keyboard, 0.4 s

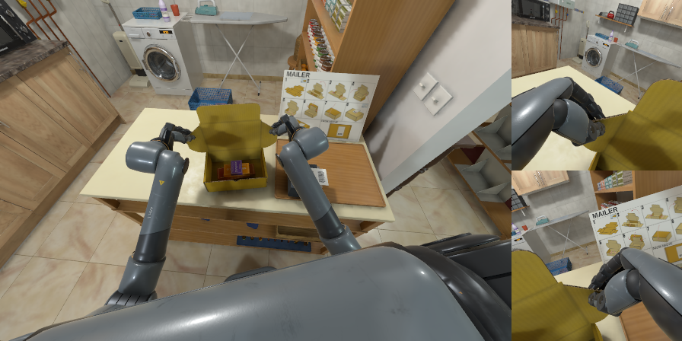R 67 438 495, -66 63 42, 53 -1 85, 0, tips 16 39 123, 24 53 124, 6 56 125, -14 62 120. L -239 436 461, 53 62 58, 73 1 -68, 0, tips 16 -39 123, 24 -53 124, 6 -55 124, -14 -60 120. Base. Head -12 55. Camera 1479, 0 82 58, 100 0 0

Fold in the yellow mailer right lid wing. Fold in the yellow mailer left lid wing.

R> a20 f2 s19 i1 e11 j1 index 0 -1 -1 L> d26 f2 s16 i1 q10
